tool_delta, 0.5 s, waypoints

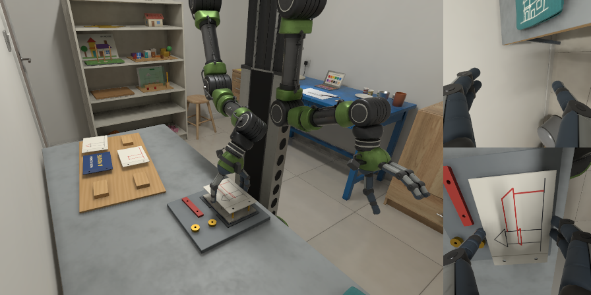R 39 541 720, 0 100 1, 83 0 56, 106, tips 0 -62 146, 12 61 147, -12 61 147. L 444 413 528, 32 58 -75, -23 81 53, 120, tips 0 69 146, 12 -68 147, -12 -68 147. Base. Camera 611, 1 46 89, 100 -2 0

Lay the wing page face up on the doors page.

R502499511500500500485t500509501i500493501m500492501 L500500500t500500500i500500500m500500500 B500500500
